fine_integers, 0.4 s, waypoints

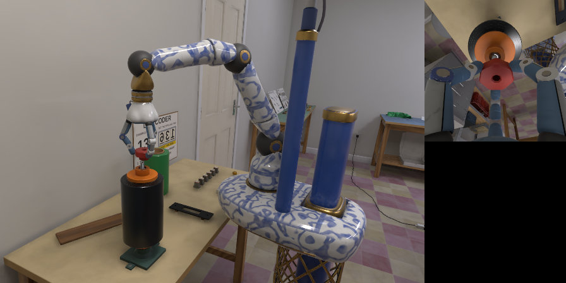R 311 409 378, -1 0 -100, -75 -66 1, 48, tips 0 -29 146, 28 17 146, -30 17 146. Base. Camera -288 985 651, 50 -82 -28, -84 -54 6
31091,40946,37842,28589,-12958,-96,4768,0,-2906,14577,2755,1661,14611,-2951,1746,14619,0,0,0

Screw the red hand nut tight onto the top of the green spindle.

31657,40867,37753,28608,-12996,-76,3276,0,4,13171,-1045,-439,12211,949,-554,12119,1,22,1
